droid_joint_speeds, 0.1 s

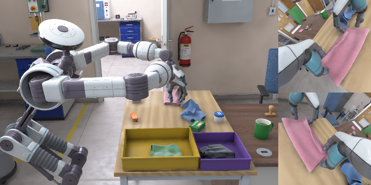R joints 130 13 -97 86 68 -64 55, 815 184 40, -8 -3 -100, 90 42 -9, 43, tips 21 27 153, 29 90 155, 6 89 155. L joints 136 62 -105 86 102 -52 -13, 842 400 41, -7 5 -100, -82 56 8, 42, tips 22 -27 153, 30 -89 155, 6 -90 155. Torso joints 277. Base. Camera 621 -1490 757, -3 93 -37, 100 2 -3

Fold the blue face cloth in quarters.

[0.01, 0.01, 0.01, -0.01, 0.02, -0.01, -0.03, 0.64, 0.000, 0.000, 0.000, 0.000, 0.000, 0.000, 0.000, 0.000, 0.000, 0.01, -0.02, 0.01, -0.03, 0.01, -0.02, 0.00, 0.64, 0.000, 0.000, 0.000, 0.000, 0.000, 0.000, 0.000, 0.000, 0.000, 0.000, 0.000, 0.000, 0.00]
